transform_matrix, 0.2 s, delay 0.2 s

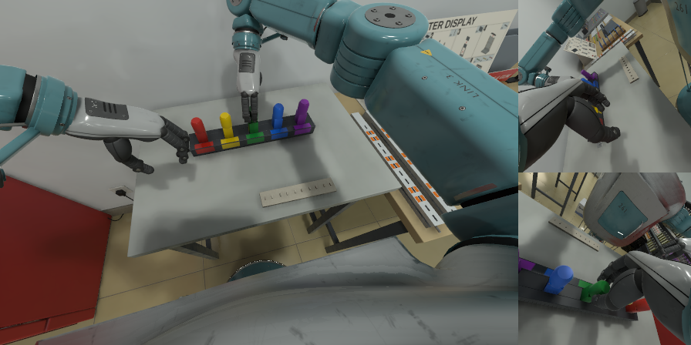R 556 -91 96, 0 -1 -100, -94 35 0, 25, tips 15 27 125, 24 66 126, 7 67 126. L 402 111 153, 0 0 -100, -25 97 0, 45, tips 15 -17 124, 23 -77 125, 6 -77 125. Base. Camera 186 -16 422, 48 -12 -87, -25 -97 0
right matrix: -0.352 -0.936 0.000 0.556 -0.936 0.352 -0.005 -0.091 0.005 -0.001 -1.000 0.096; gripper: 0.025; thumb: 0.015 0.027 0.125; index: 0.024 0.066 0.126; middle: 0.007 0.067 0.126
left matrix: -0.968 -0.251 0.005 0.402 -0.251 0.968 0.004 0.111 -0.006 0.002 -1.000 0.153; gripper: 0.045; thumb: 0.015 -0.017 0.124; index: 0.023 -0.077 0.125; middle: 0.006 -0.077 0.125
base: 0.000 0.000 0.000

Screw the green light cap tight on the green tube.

right matrix: -0.450 -0.893 0.000 0.556 -0.893 0.450 -0.006 -0.092 0.006 -0.003 -1.000 0.096; gripper: 0.007; thumb: 0.018 0.051 0.116; index: 0.022 0.054 0.122; middle: 0.006 0.056 0.121
left matrix: -0.968 -0.251 0.005 0.402 -0.251 0.968 0.004 0.111 -0.006 0.002 -1.000 0.152; index: 0.024 -0.078 0.125; middle: 0.006 -0.076 0.125
